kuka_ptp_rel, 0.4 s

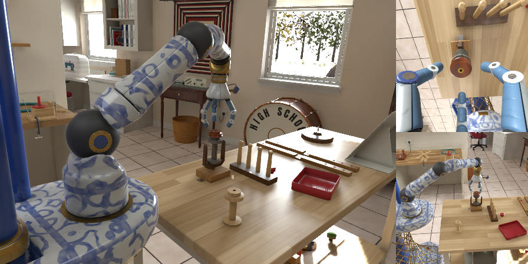R joints 14 49 48 67 -35 78 160, 618 106 227, 1 0 -100, -64 -77 -1, 81, tips 0 -48 147, 42 24 147, -42 24 147. Torso joints 552. Base. Camera -257 -593 518, 71 64 -29, 68 -73 4

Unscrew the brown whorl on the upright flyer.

PTP_REL {A1 0.34, A2 2.89, A3 0.26, A4 2.84, A5 -2.77, A6 -4.13, A7 2.18}
GRIP(65.9)
SET_thumb({thumb_x 0.0, thumb_y 0.6, thumb_z 0.0})
SET_index({index_x -0.4, index_y -0.5, index_z 0.0})
SET_middle({middle_x 1.4, middle_y -0.5, middle_z 0.0})
SET_torso({t1 -1.0})
